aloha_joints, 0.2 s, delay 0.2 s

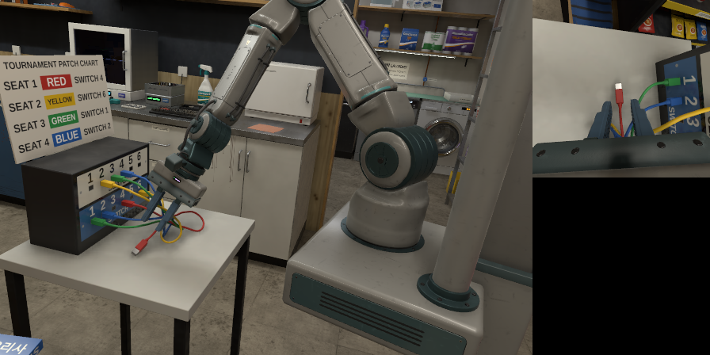R joints 19 38 40 130 -144 6 -135, 493 192 72, 31 40 -86, 88 22 42, 27. Torso joints 544. Base. Camera -46 743 453, 43 -84 -33, -87 -48 10
[0.326, 0.662, 0.702, 2.268, -2.512, 0.097, -2.349, 0.24, 0.544, 0.000, 0.000, 0.000]

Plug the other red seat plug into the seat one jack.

[0.335, 0.714, 0.704, 2.261, -2.544, 0.129, -2.367, 0.24, 0.544, 0.000, 0.000, 0.000]
